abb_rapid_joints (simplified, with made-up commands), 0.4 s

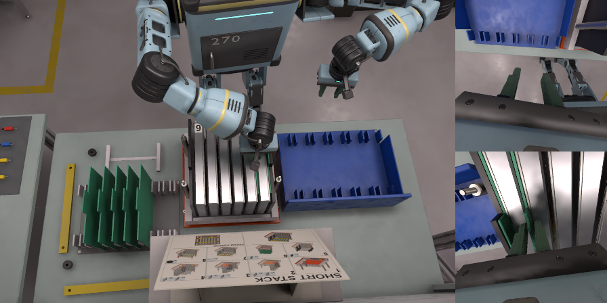R joints 119 7 -122 89 114 -63 77, 446 -10 1019, 0 0 -100, -11 -99 0, 14. L joints 129 62 -112 136 103 -84 55, 300 252 1100, 0 0 -100, -27 -96 0, 39. Torso joints 512. Base. Camera 845 -177 2119, -36 7 -93, 16 99 1
T_ROB_R: MoveAbsJ [119.0,6.5,-121.9,88.7,113.6,-63.0,77.0], v10, fine, tool0;
T_ROB_R: g_MoveTo 14.4;
T_ROB_L: MoveAbsJ [128.9,61.6,-112.1,136.3,102.9,-83.6,55.5], v10, fine, tool0;
T_ROB_L: g_MoveTo 38.6;
Set_torso [512.5];
Set_base [0.0,0.0,0.0];

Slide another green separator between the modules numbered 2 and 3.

T_ROB_R: MoveAbsJ [122.4,9.5,-119.0,89.5,115.7,-67.5,75.2], v150, fine, tool0;
T_ROB_R: g_MoveTo 26.4;
T_ROB_L: MoveAbsJ [128.8,61.5,-112.1,136.2,102.9,-83.6,55.5], v10, fine, tool0;
Set_base [0.0,0.1,0.0];
